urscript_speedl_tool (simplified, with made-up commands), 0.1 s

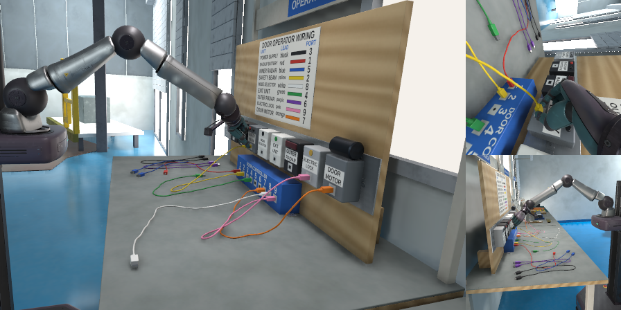R 66 228 1280, 65 72 24, -32 -2 95, 2, tips 18 34 124, 16 58 125, 7 45 63, -10 43 56, -22 42 51. Base. Camera 392, 1 21 98, 100 -6 0

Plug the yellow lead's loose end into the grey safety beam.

speedl(in_tool([0.003, -0.001, 0.004, 0.00, 0.00, 0.00]), a=5)
rq_move(255)
set_thumb([0.000, 0.000, 0.000])
set_index([0.000, 0.000, 0.000])
set_middle([0.000, 0.000, 0.000])
set_ring([0.000, 0.000, 0.000])
set_little([0.000, 0.000, 0.000])
set_base([0.006, 0.001, 0.00])
